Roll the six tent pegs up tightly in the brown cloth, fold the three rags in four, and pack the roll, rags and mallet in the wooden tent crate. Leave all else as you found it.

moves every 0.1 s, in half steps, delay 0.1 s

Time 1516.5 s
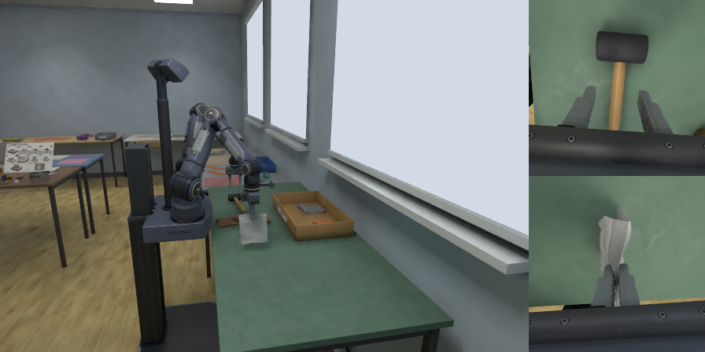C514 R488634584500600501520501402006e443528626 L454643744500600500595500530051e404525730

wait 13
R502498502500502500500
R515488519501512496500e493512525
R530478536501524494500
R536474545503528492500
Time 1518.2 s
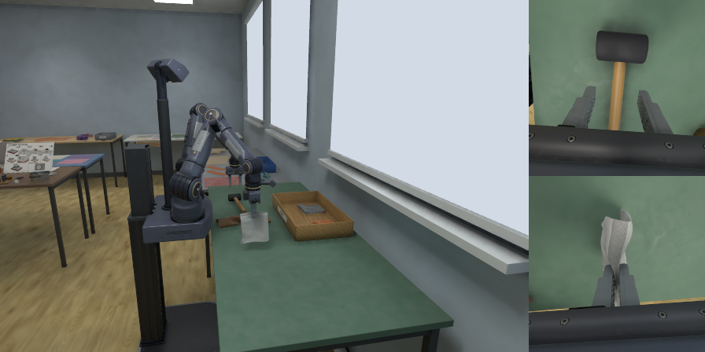C514 R490632586502600501514501401006e442529629 L454643744500600500595500530051e404525730

R536474547503530492500
R538472548505530493500
R538472546505530493500
R539472544503530492500
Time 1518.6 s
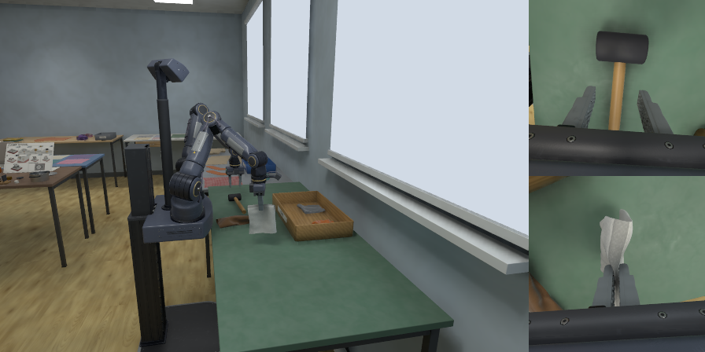C514 R498626597507600503493503400005e439532637 L454643744500600500595500530051e404525730

R538472546503530492500
R536472545503530492500
R536474545505530493500
R540480550507528493500
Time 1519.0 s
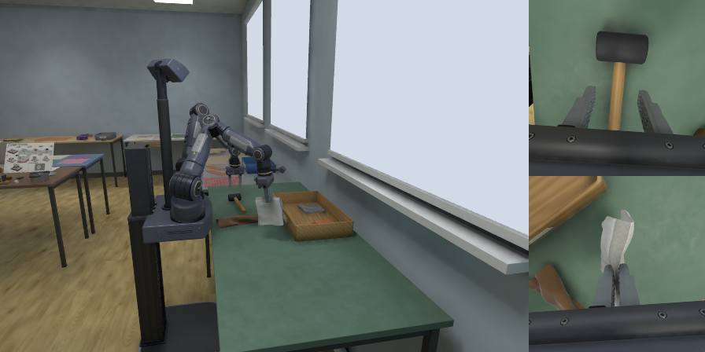C514 R507621607513599502471506405005e436537643 L454643744500600500595500530051e404525730

R545486555508528489500
R548492558510526488500
R548494560513524486500
R550494560513524486500
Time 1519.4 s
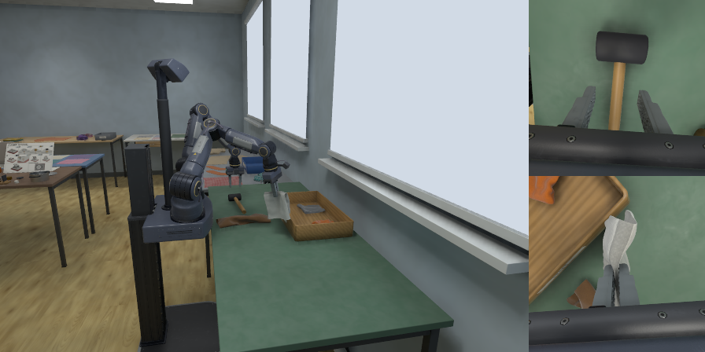C514 R517618619520598506453515413005e436541648 L454643744500600500595500530051e404525730

R550494562511526486500e501534527
R550496562511526486500e503536527
R550496562513524486500e504532523
R550494560513524486500
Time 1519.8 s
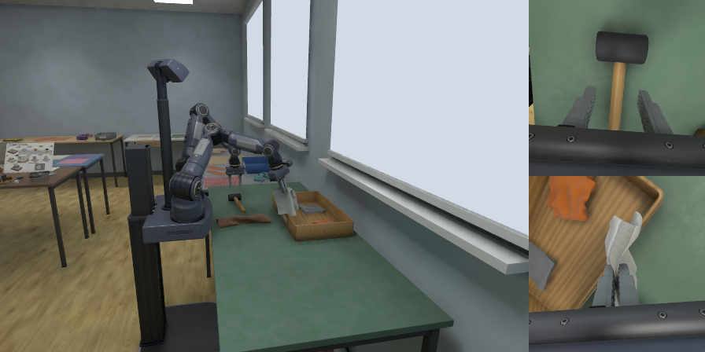C514 R528617633532595508440527425005e436548653 L454643744500600500595500530051e404525730

R548494558513524486500
R550494560511524486500
R548496558511524486500
R553504554515524484500
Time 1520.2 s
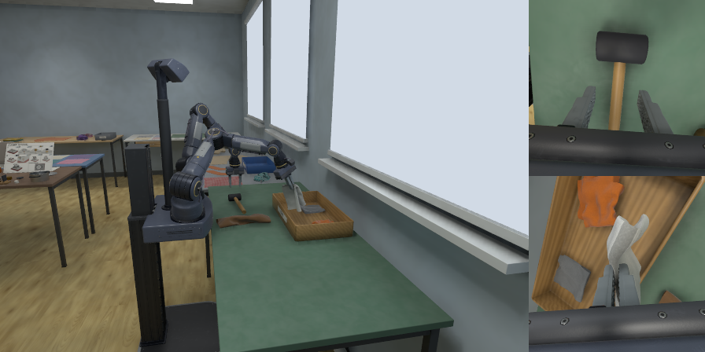C514 R539616646542590509431538439005e438554657 L454643744500600500595500530051e404525730

R556512551517522483500
R558518547517518483500
R558520547517518483500
R559522545519518483500
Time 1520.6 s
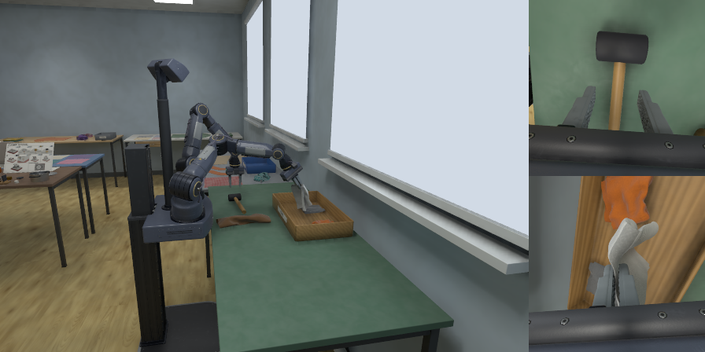C514 R551620658554584512428553455005e441562660 L454643744500600500595500530051e404525730

R559524545520518481500e527550509
R557522543520516481500e525554509
R559522543519518483500e530556505
R559522543517518483500
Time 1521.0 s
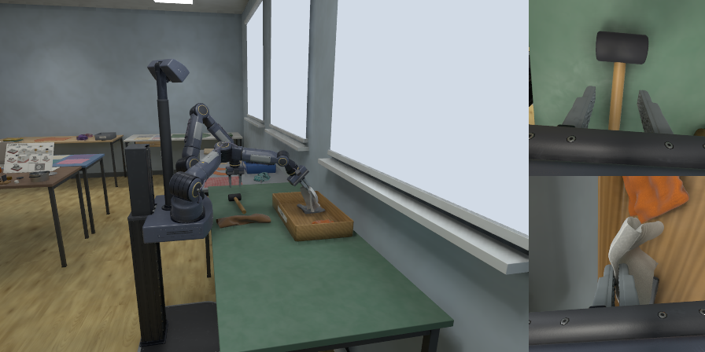C514 R564625668565574515431567473005e447572661 L454643744500600500595500530051e404525730

R556520541515516482500
R532510524510510488500
R511502506
R498496498
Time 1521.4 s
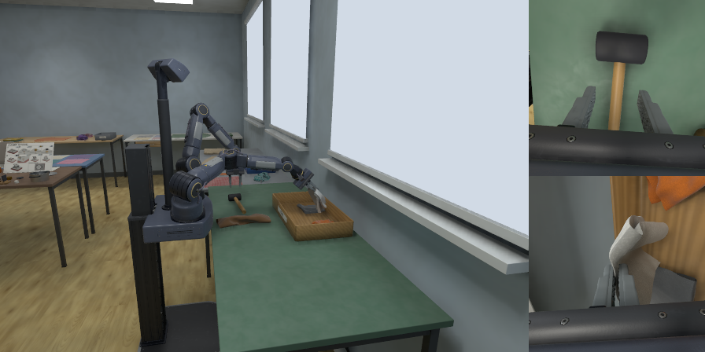C514 R574629675574566515435575486005e452582661 L454643744500600500595500530051e404525730

hold
hold
hold
hold
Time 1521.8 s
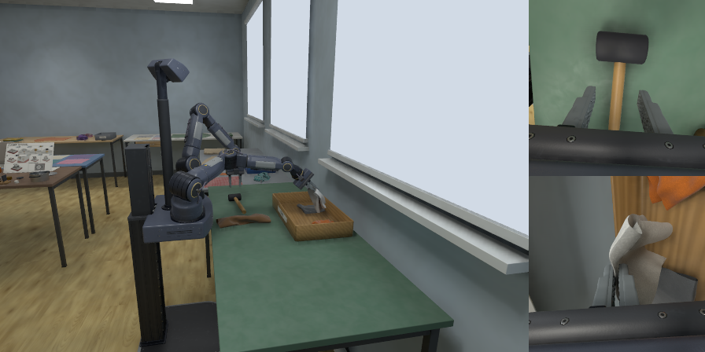C514 R574629675574566515435575486005e452582661 L454643744500600500595500530051e404525730

R499498496502500500500
hold
hold
hold
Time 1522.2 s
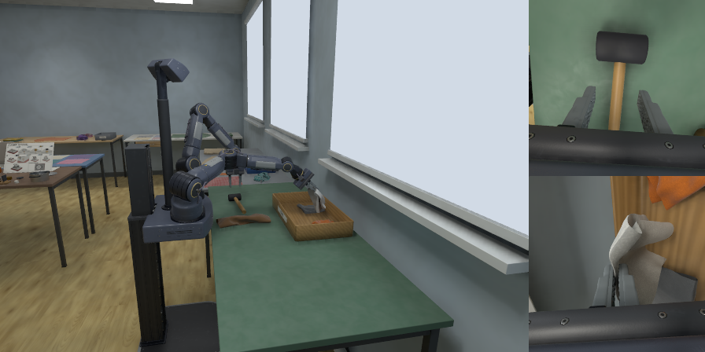C514 R574629675573566515435575486005e452582661 L454643744500600500595500530051e404525730

hold
hold
hold
hold
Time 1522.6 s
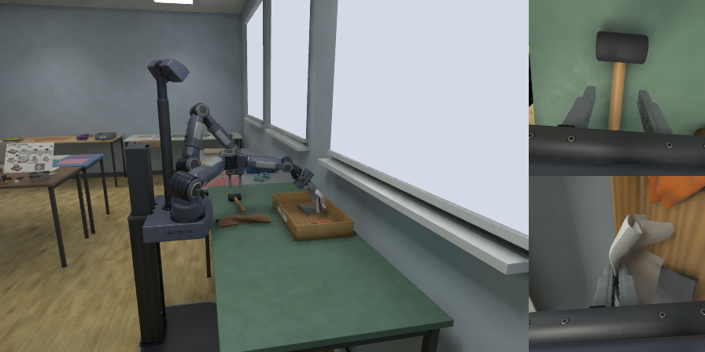C514 R574629675573566515435575486005e452582661 L454643744500600500595500530051e404525730

hold
hold
R514502501500500498500
R530506503501500496500
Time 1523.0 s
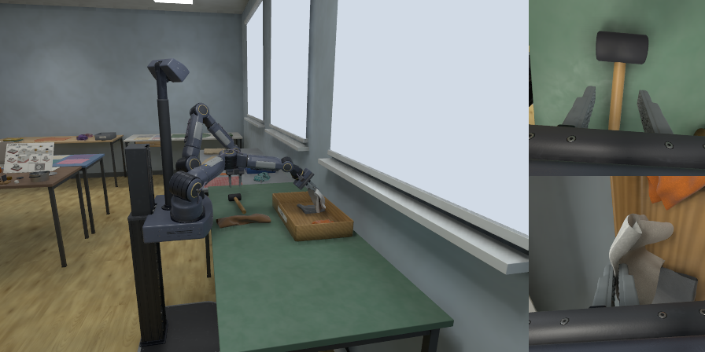C514 R574628675573566515435575486005e452582661 L454643744500600500595500530051e404525730

R536510505501500494500
R536510505501500494500
R536508505501500494500
R536508505503500494500
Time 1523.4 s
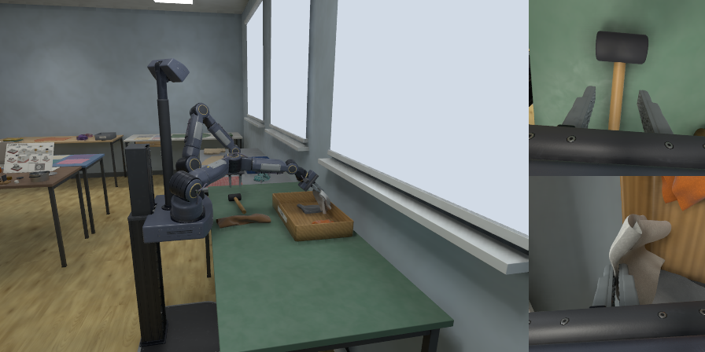C514 R582631676576564515438577487005e459586658 L454643744500600500595500530051e404525730

R535510506503500494500
R534508504501500494500
R522512502
R508514499
